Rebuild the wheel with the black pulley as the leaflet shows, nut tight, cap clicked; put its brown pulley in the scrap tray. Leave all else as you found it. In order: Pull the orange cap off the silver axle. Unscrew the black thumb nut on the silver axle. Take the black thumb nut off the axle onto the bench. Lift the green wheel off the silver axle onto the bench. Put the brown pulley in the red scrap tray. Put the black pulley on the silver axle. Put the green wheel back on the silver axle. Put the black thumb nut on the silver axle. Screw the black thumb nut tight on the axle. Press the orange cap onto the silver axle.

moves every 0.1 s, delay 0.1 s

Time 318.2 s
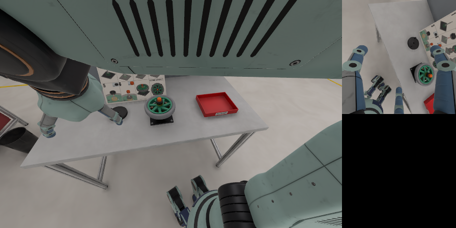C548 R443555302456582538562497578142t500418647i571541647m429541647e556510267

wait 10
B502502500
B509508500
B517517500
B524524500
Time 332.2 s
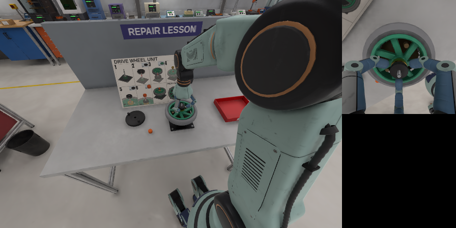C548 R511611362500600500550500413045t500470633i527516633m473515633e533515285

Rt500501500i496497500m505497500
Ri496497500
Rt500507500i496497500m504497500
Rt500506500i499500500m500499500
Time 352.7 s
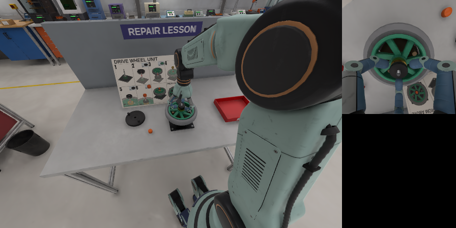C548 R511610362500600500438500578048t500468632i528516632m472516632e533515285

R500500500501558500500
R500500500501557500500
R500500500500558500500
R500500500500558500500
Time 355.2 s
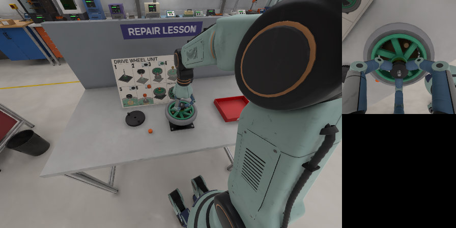C548 R511610362500600499550499414031t500477632i520512632m479512632e533515285

R500499500500487500500t500514492
R500499500500464501500
R500499500500447501500i481488486
R500498500500442500500i481487486
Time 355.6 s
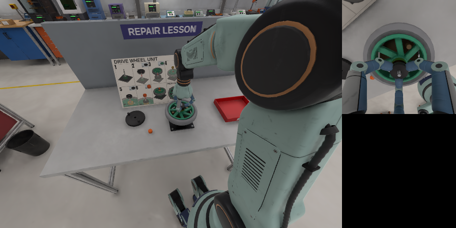C548 R511610362500600500563499423030t500478631i519512631m479512632e533515285

R500498500500442500500
R500498501500441500500
R500498501500441500500
R500498500499441500500
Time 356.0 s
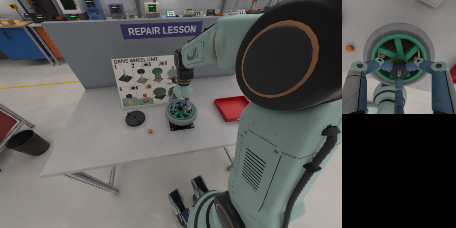C548 R511610362500600500600500510030t500478632i519512631m479512632e533515285

R500498500499442500500
R500498500500441501500
R500498500500441501500
R500498501500441500500
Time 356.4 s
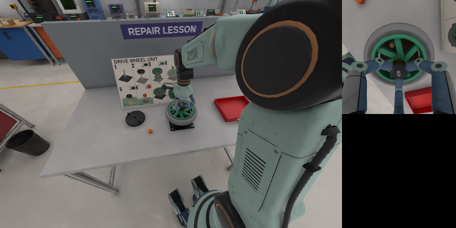C548 R511610362500600500555500583030t500478632i519512631m479512632e534514285

R500498501500441500500
R500498500500440500500
R500498500500442500500
R500498500500442500500
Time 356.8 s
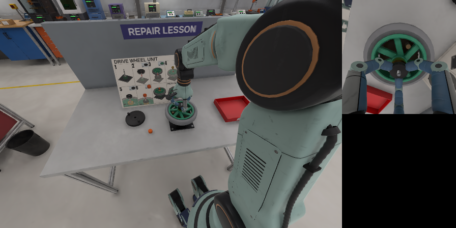C548 R511610362500600500469500595030t500477632i519512632m479511632e534514285

R500497500500442500500
R500497500500441500500
R500497501500441500500
R500497501500442500500
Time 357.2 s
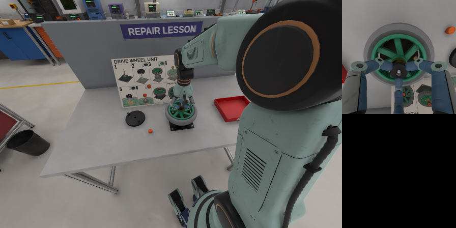C548 R511610362500600500407500536030t500477632i519512632m479511632e534514285

R500497500500442500500
R500497500500442500500
R500497500500442500500
R500497500500442501500
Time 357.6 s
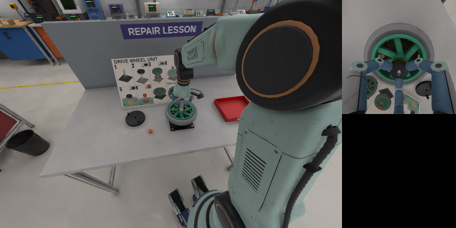C548 R511610362500600500414500449030t500478632i519512632m480512632e534514285

R500497500500441501500
R500497501500441500500
R500497501500455500500t500514490i482486485m520489485
R500497500500478500500
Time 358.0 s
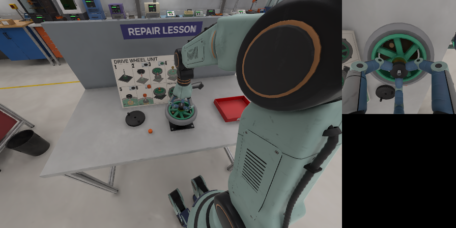C548 R511610362500600500484500401030t500478632i519512632m480512632e534514285

hold
hold
Rt500511494i485490490m516491490
R500497501500501500500t500504498i494496497m506496497
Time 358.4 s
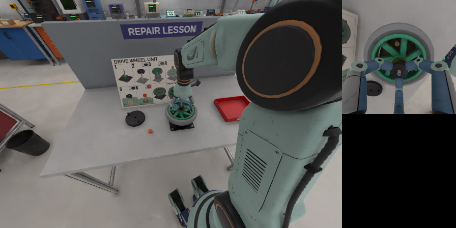C548 R511610362500600500504500400030t500478632i520511632m480512632e534514284

R500497501500502500500t500499500i501500500m499500500
R500498500500506500500t500497499i502501499m498501499
R500499500500524500500t500495500i503502499m497502499
R500500500500543500500t500492501i506504499m494503499
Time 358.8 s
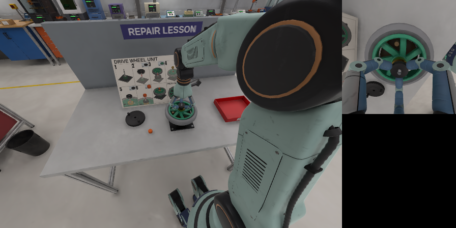C548 R511609362500600500494500400035t500475632i522513633m477513632e534514284

R500501500500551500500t500494500m495503500
R500501500500552500500t500497500i503502500
R500501500500552500500m499500501
R500501500500552500500
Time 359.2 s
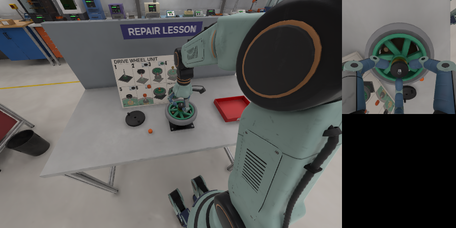C548 R511609362500600500434500425047t500469632i527516632m473516632e534514285

R500500499500552500500
R500500499500552500500
R500501500500552500500
R500501501500553500500
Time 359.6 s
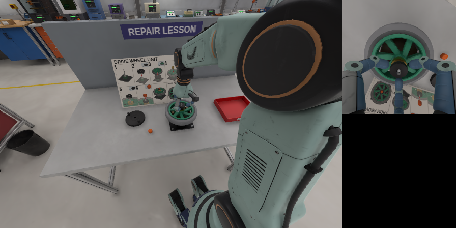C548 R511610362500600500400500504047t500469632i527516632m472516633e534514285

R500500500500553500500
R500500500500552500500
R500501500500552500500
R500501500500548500500
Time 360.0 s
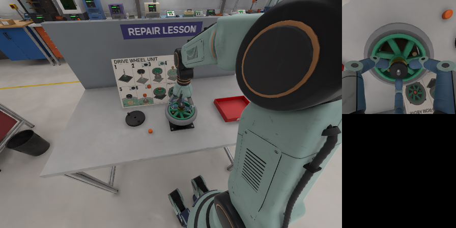C548 R511610362500600500434500575047t500469632i527516632m472515633e533514285

R500500500500530500500
hold
R500500500500502500500
hold
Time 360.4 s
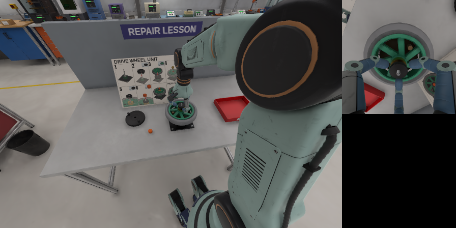C548 R511610362500600500465500594047t500469632i527516632m472515633e533515285

hold
Rt500505500i495497500m506497499
Rt500511500i490494500m511494499
Ri490494500m511494500
Rt500502499i498499499m502499499
